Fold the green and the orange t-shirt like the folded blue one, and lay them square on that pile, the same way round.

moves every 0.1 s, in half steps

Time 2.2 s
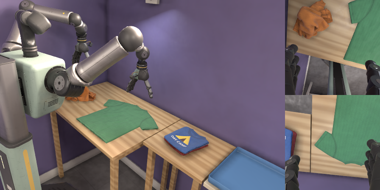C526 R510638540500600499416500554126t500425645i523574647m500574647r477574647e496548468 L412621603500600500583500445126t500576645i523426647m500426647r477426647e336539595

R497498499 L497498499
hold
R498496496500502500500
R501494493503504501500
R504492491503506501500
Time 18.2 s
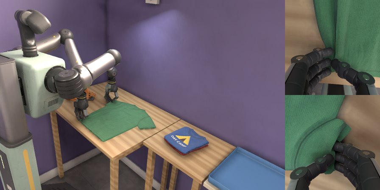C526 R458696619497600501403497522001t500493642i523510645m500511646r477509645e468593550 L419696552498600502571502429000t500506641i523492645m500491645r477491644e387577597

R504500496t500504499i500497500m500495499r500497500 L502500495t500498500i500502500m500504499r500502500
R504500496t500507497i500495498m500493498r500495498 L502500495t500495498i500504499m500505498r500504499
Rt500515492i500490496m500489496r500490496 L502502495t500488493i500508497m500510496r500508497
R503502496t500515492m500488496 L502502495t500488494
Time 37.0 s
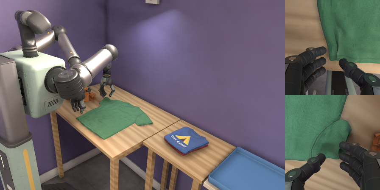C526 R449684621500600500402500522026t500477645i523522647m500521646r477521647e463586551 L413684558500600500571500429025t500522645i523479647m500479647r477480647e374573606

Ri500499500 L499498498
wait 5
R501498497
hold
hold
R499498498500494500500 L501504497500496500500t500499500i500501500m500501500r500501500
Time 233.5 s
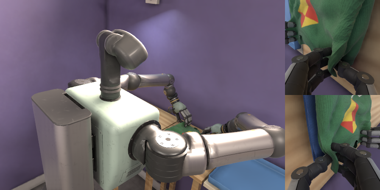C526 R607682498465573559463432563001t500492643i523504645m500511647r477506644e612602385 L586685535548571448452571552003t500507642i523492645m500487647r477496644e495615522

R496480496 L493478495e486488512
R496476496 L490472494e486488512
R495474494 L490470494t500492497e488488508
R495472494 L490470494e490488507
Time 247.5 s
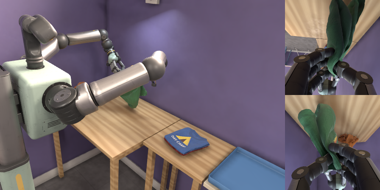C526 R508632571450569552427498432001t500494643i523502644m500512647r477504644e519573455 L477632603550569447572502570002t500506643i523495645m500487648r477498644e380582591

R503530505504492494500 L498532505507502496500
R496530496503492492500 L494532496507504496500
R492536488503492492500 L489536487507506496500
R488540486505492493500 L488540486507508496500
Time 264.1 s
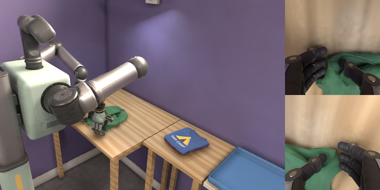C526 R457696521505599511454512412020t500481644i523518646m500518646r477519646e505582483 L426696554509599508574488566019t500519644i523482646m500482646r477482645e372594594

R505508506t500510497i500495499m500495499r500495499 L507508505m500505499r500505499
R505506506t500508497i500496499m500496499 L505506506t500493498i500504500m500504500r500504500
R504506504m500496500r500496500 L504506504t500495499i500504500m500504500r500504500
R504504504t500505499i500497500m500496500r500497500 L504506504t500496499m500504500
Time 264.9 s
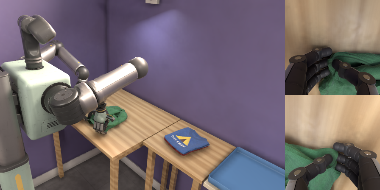C526 R458697523505599511454512412003t500491641i523510644m500512644r477512644e505583483 L427697556509599508574488566003t500507641i523490645m500487645r477489644e372594594

Ri500498500r500498500 L503506501m500505500r500502500
Rt500503499m500497500r500498500 Li500502500r500502500
R502504499 Lt500496499r500502500
Rt500504499i500499500
Rm500496500 Lm500506500r500502500
Ri500499500r500499500 Lt500495498i500501499r500503499
Rr500498500 Lm500506499
Rt500504499i500499500 Li500501500
Lm500506499
Rt500505499i500498500m500495500
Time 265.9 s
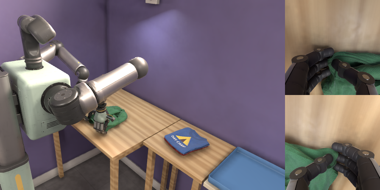C526 R459697524505599511454512412002t500492642i523507645m500512645r477509645e505583483 L428696556509599508574488566002t500507642i523494644m500488645r477492645e372594594

hold
Rr500498499
Rt500506498i500498500m500494499r500498500
hold
Rr500498500
Rm500493499
Ri500498499
Rt500506497
R502504499 L503504501
R503500501499502498500r500498500 L504500503
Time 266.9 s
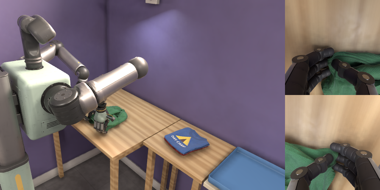C526 R459696524505599511454512412001t500493642i523505644m500511646r477507645e505583483 L428696556509599508574488566002t500507642i523494644m500487645r477492645e372594594

R504492500499506498500 L504492503
R505480502501508497500m500493498 L504480503502498499500t500495498i500501500m500507499
R505468502501510497500t500506497e496474496 L503466501
R504460503501512497500t500506498e494470496 L503458501502498499500
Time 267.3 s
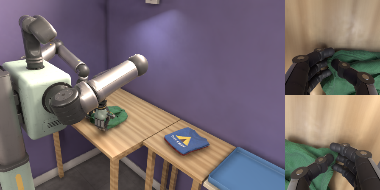C526 R460692525508599510449513415000t500494642i523504644m500511647r477506645e504580482 L429692557509599509573487567001t500507642i523494644m500488647r477493644e372592594

R504456503501512497500m500492497e495470494 L504456503502498499500t500494498r500502500
R507456505501512497500i500499500e496472491 L506456504502498499500
R510456506501512497500t500506497r500499499e496472488 L509456504502498499500i500501500m500508498
R513454507501510497500e496472488 L511452508504500498500r500502500e492464493
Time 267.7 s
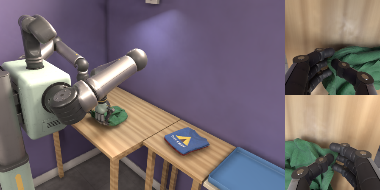C526 R462682526511599510442514420000t500494642i523504644m500511647r477505644e503573481 L430682559510599510572486568001t500506642i523495644m500488647r477494644e370586593

R514450511503510496500i500499500e497470486 L514448511503500496500t500494497m500509497e494448487
R517446516504510496500r500499500e496470484 L518446513504498496500t500493497i500502500e494446487
R523442520506512495500t500506497e497468481 L522442518506498495500e490456489
R526440521509512496500e498466479 L526440521505500493500e487466488
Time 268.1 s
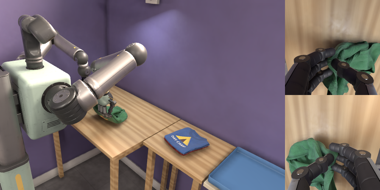C526 R466670530514598513436519426000t500494642i523503644m500511647r477505644e502566477 L434670563514598514571481568001t500506642i523496645m500488647r477495645e368575590

R528436524511510495500 L530436525507500492500m500509497r500502500e487454484
R530434528510508493500m500491497 L531434527509498491500e490450480
R531436527510508493500t500507497 L530434525509498491500t500492497e490464485
R531434527510506493500 L531432527507500492500m500510497e489472487
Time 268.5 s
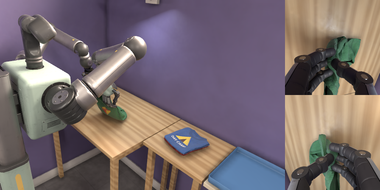C526 R472656537520596519432528432000t500494642i523503644m500512647r477504644e501558472 L441656569520596519569472567001t500506643i523497645m500488647r477496645e365566587

R532434529510504493500 L532434529507500492500r500501499e492468484
R532436529509504491500 L533434530509498491500i500501499r500502499e495456476
R535434529511504490500 L534434532511498490500t500492496m500511496e496460478
R537432533512500487500 L537432533513500489500e498472483
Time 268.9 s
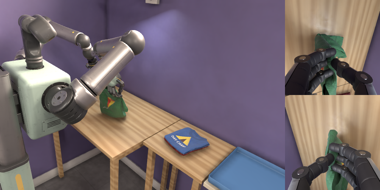C526 R480642544526593526433537436000t500495642i523503644m500512647r477504644e498552468 L448642577526593526566463565000t500506643i523498644m500488648r477497644e363558582

R540432536512500487500i500499500 L539432534512500487500i500501500e500480487
R541432538512500487500e479470488 L541430538512500487500e501482488
R544428538512500487500e468460485 L542430539512500487500e505482488
R544430538512500487500e470468488 L544430538513500487500
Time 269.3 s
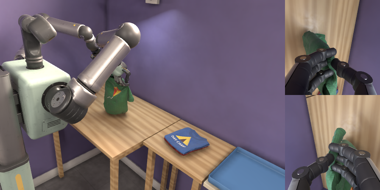C526 R489627553534588533437548439000t500495642i523502644m500512647r477504644e493544465 L458627586534588533563452562000t500506643i523498644m500488648r477497644e363553579

R544432538513500487500r500499500e479480495 L544432538513500487500
R544434538513500487500 L544434538512500487500
R543436537512500487500 L541438538513500489500
R539442534510498488500 L539442534513500489500
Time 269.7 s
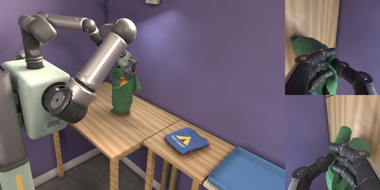C526 R498613562542581540441558444000t500495642i523502644m500512647r477504644e489541464 L467613595541581541558442557000t500506643i523498644m500488648r477497644e365550577

R539442534510498488500m500490497 L539442534511500490500
R539444534510500488500 L538444535511500490500
R539446534511500490500 L538446535510500488500
R540446536511500490500t500507497 L540446536510500488500
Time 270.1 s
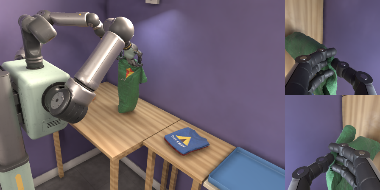C526 R507601571547575546446566448000t500495642i523502644m500512647r477504644e487540465 L476601603547575546554434553000t500506643i523498644m500488648r477497644e368548575

R541444538510500488500 L541444538511500490500e527490487
R543442537510500488500 L544444538511500490500e529496490
R542444535511500490500r500499500 L541446538511500490500e531502496
R540446536509500491500 L540448536509500491500e531500496
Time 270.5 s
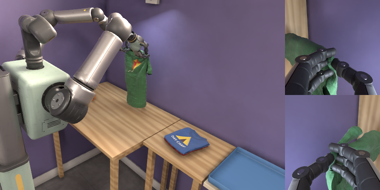C526 R517589580552568551451573452000t500495643i523502644m500512648r477504644e483540468 L485590612552568551549427547000t500506643i523498644m500488648r477497644e373547573

R537452533509500491500i500499500 L537452533509500491500e531498491
R533456530509500491500 L533456530509500491500
R530460525507500492500 L530460525507500492500
R527464522506500495500t500508497m500489496 L527464522505500493500
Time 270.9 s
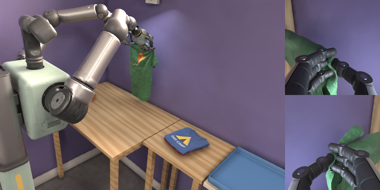C526 R524580587556563554455578456000t500495643i523501644m500512648r477503644e480542473 L493581619556563554545422544000t500506643i523498644m500488648r477497644e379547571

R520474517506500495500 L521472516506500495500
R513482509 L512482510
R508486503r500499499 L506488504
Rt500508496i500499500
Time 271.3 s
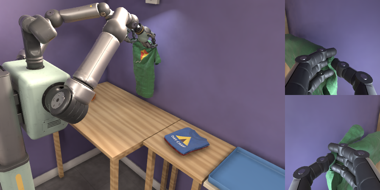C526 R527577590557560556457580458000t500495643i523501644m500512648r477503644e479543475 L495577622557561556544420542000t500506643i523498644m500488648r477497644e382547570

R498498496502500499500m500488496r500498500
Rr500499500
hold
hold
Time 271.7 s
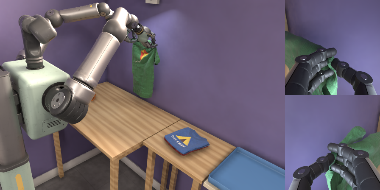C526 R527577590557560556457580458000t500495643i523500644m500512648r477503644e479543475 L495577622557560556544420542000t500506643i523498644m500488648r477497644e382547570

Rr500499500
hold
R500498496
hold
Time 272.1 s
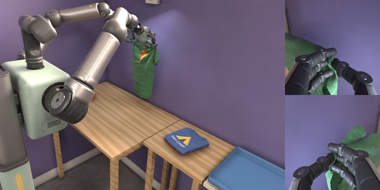C526 R527577590557560556457580458000t500495643i523500644m500512648r477502644e479543475 L495577622557560556543420542000t500506643i523498644m500488648r477497644e382547570

hold
hold
hold
hold
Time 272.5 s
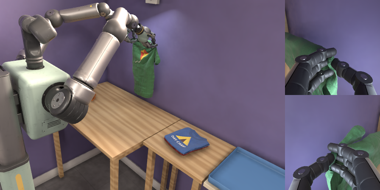C526 R527577590557560556457580458000t500495643i523500644m500512648r477502644e479543475 L495577622557560556543420542000t500506643i523498644m500488648r477497644e382547570

hold
hold
hold
hold
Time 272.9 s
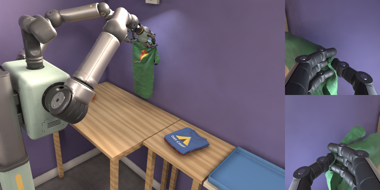C526 R527577590557560556457580458000t500495643i523500644m500512648r477502644e479543475 L495577622557560556543420542000t500506643i523498644m500488648r477497644e382547570

hold
hold
hold
hold
